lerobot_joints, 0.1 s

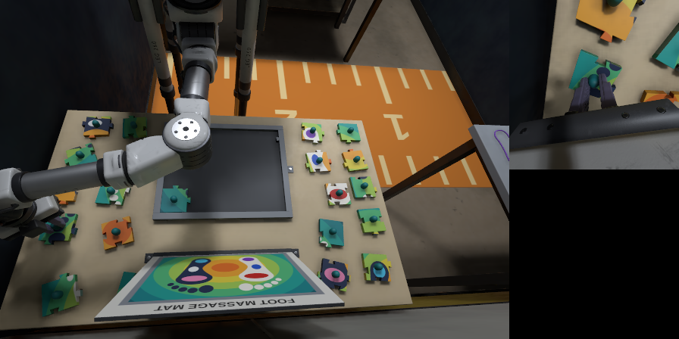R joints -6 93 91 83 86 89 70, 714 -343 28, -1 0 -100, -55 84 0, 17. Torso joints 553. Base. Camera 880 69 711, -43 13 -89, 5 99 12
{"j1.pos": -5.8, "j2.pos": 93.3, "j3.pos": 91.0, "j4.pos": 83.1, "j5.pos": 86.2, "j6.pos": 89.3, "j7.pos": 69.6, "grip.pos": 15, "t1.pos": 552.6, "forward.pos": 0.0, "left.pos": 0.0, "turn_left.pos": 0.0}

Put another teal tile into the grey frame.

{"j1.pos": -6.0, "j2.pos": 94.2, "j3.pos": 90.2, "j4.pos": 83.3, "j5.pos": 85.3, "j6.pos": 90.2, "j7.pos": 69.6, "grip.pos": 0, "t1.pos": 552.7, "forward.pos": -0.2, "left.pos": 0.0, "turn_left.pos": 0.0}
